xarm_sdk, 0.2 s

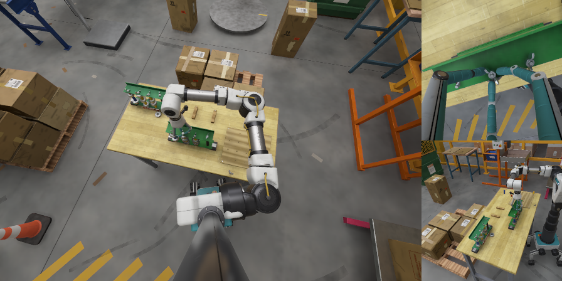R 444 112 187, 0 0 -100, -94 -35 0, 23, tips 0 -18 200, 15 8 200, -16 9 200. Base. Camera 46 -11 1041, 36 -5 -93, -13 -99 0
arm.set_servo_cartesian([443.7, 112.0, 186.6, -180.0, 0.1, -69.3])
arm.set_gripper_position(111)
arm.move_thumb(0.0, -18.4, 199.7)
arm.move_index(14.7, 8.3, 199.7)
arm.move_middle(-15.7, 9.1, 199.6)
base.move(0.0, 0.0, 0.0)

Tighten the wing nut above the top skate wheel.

arm.set_servo_cartesian([443.4, 112.1, 186.9, -179.8, 0.1, -99.2])
arm.set_gripper_position(107)
arm.move_thumb(0.0, -18.0, 200.0)
arm.move_index(15.1, 8.4, 199.8)
arm.move_middle(-14.8, 9.1, 199.7)
base.move(-0.1, 0.1, 0.0)
